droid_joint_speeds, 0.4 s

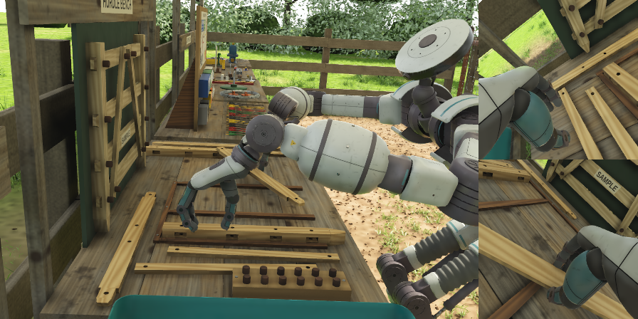R joints 117 48 -79 119 60 -71 49, 725 -76 70, 0 0 -100, 91 41 0, 39, tips 22 27 153, 30 86 155, 6 86 155. L joints 118 67 -70 82 76 -66 16, 861 546 135, 0 0 -100, -100 -1 0, 51, tips 21 -22 153, 30 -94 154, 6 -94 154. Torso joints 279. Base. Camera 834 1540 588, -3 -96 -29, -100 2 5

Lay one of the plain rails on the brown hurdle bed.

[0.05, -0.38, -0.08, 0.13, -0.33, -0.65, 1.03, 0.80, 0.000, 0.000, 0.000, 0.000, 0.000, 0.000, 0.000, 0.000, 0.000, 0.00, 0.00, 0.00, 0.00, 0.00, 0.00, 0.00, 0.57, 0.000, 0.000, 0.000, 0.000, 0.000, 0.000, 0.000, 0.000, 0.000, -0.001, 0.000, 0.000, 0.000]
